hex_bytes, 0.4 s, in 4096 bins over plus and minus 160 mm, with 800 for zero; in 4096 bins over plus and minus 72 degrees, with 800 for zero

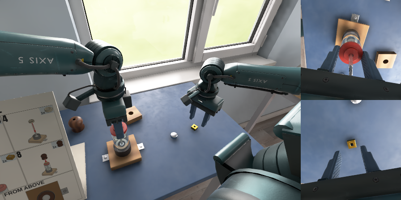R 182 415 382, 1 100 0, -68 1 73, 42. L -93 330 274, 0 100 0, -33 0 94, 47. Base. Head -35 40. Camera 467, 0 64 77, 100 0 0

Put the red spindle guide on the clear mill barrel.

8008008008008008009EC7FE8048778088068B1AB5800800800800800
